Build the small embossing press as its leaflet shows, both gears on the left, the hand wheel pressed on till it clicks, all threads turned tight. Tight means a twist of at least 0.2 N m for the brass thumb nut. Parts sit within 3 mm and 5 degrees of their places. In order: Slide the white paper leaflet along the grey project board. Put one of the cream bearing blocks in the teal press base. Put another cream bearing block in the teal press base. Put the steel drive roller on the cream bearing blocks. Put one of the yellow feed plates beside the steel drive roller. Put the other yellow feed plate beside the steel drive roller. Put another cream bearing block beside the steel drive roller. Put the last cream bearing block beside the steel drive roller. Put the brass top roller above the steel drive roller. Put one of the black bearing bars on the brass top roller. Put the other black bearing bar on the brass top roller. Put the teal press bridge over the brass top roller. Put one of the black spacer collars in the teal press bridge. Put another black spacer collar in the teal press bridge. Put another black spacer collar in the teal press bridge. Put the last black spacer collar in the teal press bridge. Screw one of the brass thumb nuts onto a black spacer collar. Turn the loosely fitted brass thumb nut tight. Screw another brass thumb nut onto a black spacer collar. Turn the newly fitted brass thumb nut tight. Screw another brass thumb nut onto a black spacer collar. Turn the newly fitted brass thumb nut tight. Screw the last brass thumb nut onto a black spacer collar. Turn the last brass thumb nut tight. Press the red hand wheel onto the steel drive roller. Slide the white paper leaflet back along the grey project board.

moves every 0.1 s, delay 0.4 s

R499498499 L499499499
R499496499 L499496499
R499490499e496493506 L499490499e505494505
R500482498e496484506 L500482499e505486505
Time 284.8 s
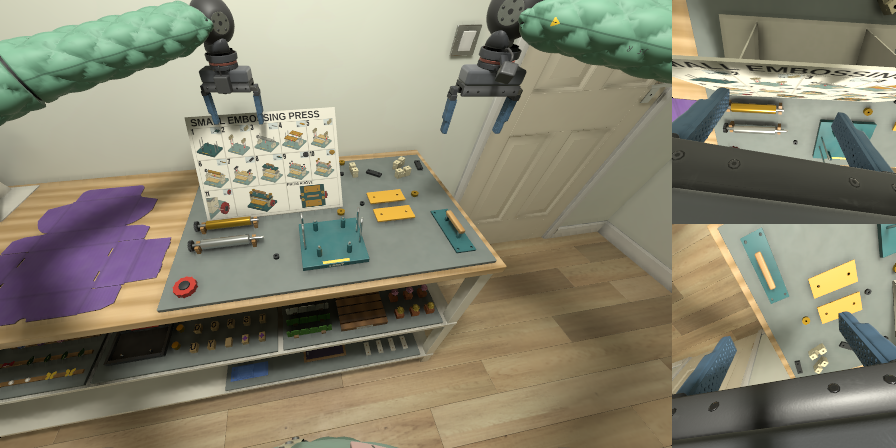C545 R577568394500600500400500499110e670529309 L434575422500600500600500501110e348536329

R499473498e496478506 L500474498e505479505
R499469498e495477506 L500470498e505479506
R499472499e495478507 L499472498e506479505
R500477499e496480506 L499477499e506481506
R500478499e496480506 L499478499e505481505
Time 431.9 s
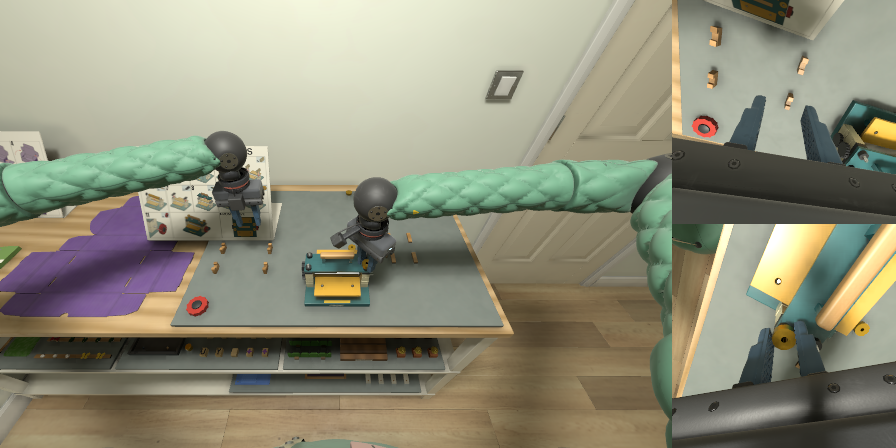C545 R519636349500600500441500581023e644567338 L440626376501600500600499509039e332566311

R502499498500559500500
R502499498500560500500
R502499498500559500500e498512498
R502499498500559500500
R502499498500559500500
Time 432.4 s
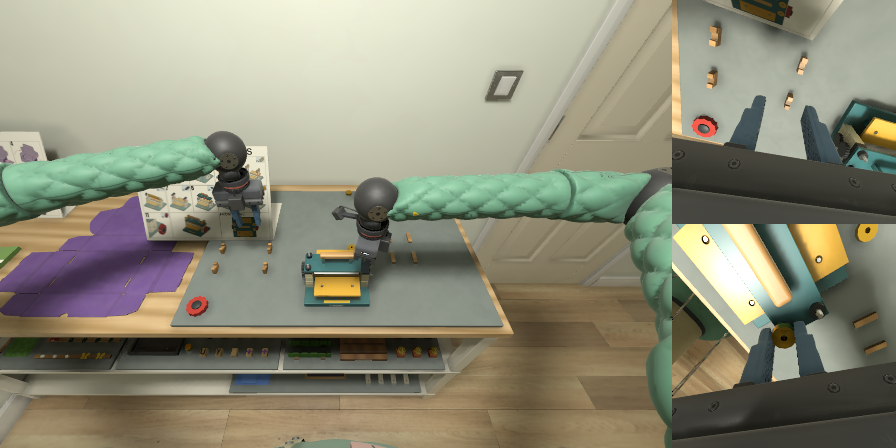C545 R519636349500600500540500592022e645572337 L440626376501600500600500509039e332565311

R502499498500560500500
R502499498500559500500e499515497
R502499498500559500500
R502499498500560500500e499514497
R502499498500560500500
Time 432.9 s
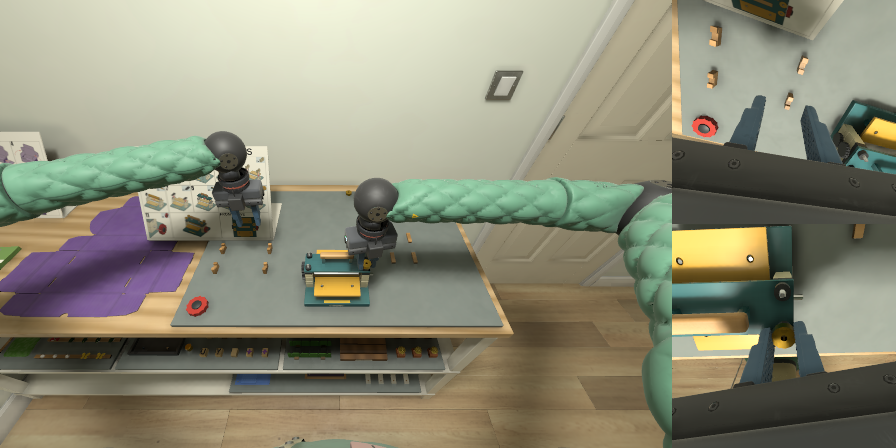C545 R519636349500600500600500510022e645579335 L440626376501600500600499509039e332566311

R502499498500552500500
R502499498500531500500e498507499
hold
hold
R501499499500500500500
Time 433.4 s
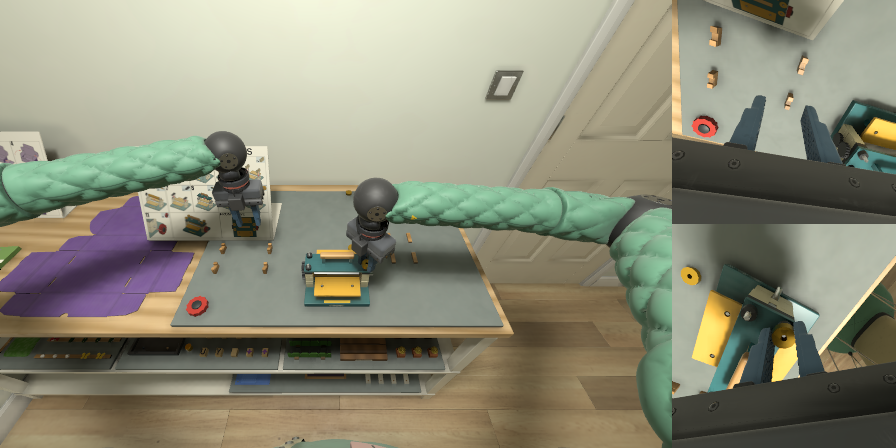C545 R519636349500600500558500419022e644586333 L440626376501600500600499509039e332565311

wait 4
R501499499500500500500
hold
hold
hold
R502499499500478500510
R502499498500457500506
R502499498500445500500e501488503
R501498498500443500500
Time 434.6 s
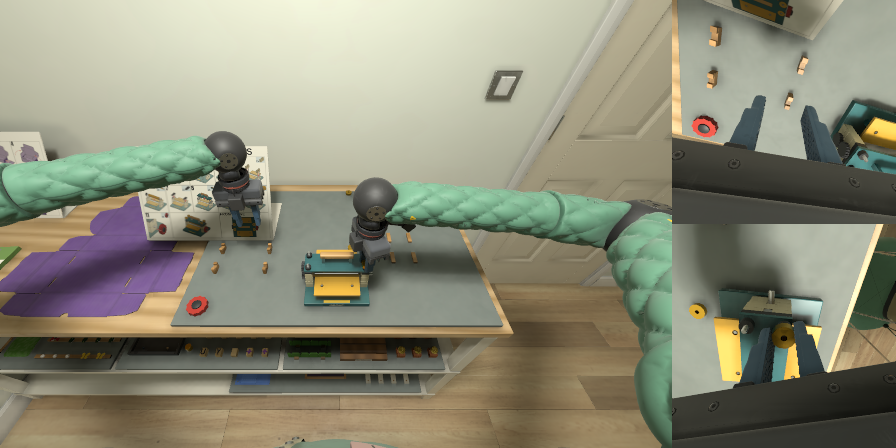C545 R519636349500600500533500406022e644587333 L440626376501600500600499509039e332566311

R501498499500441500500
R501499499500440500500e500486504
R501499499500441500500
R501498499500440500500
R501498499500441500500e498488504
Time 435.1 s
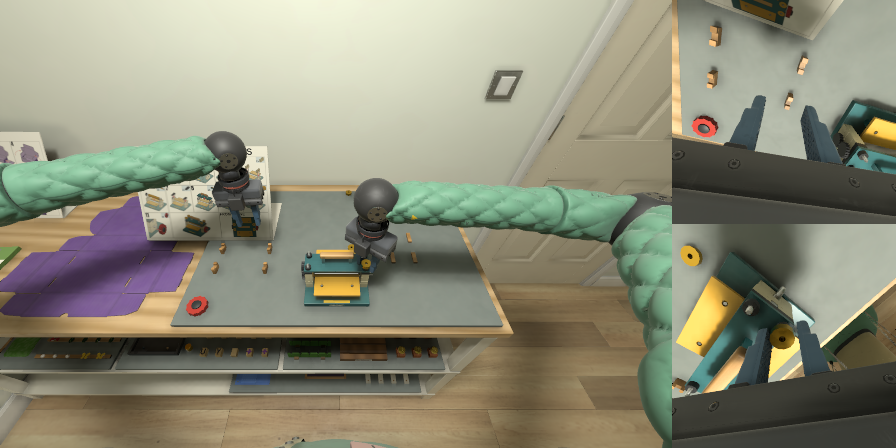C545 R520636349500600500586500448028e644583334 L440626376501600500600499509039e332566311

R501499499500441500500
R501499499500440500500
R501499499499441500500e500489503
R501498499500442500500
R501498499500440500500
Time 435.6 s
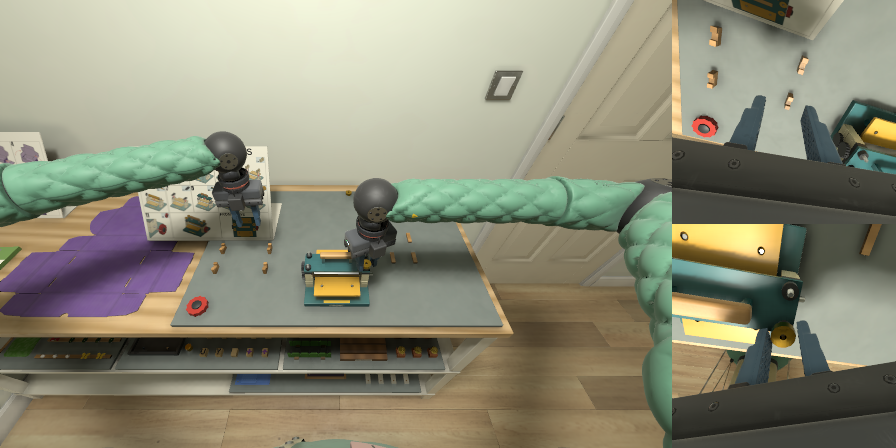C545 R520636349500600500588500548028e644576336 L440626376501600500600499509039e332566311

R500499499500441500500e499491503
R501498499500442500500
R501499499499440500500
R501499499499441500500e499489503
R500499499500441500500
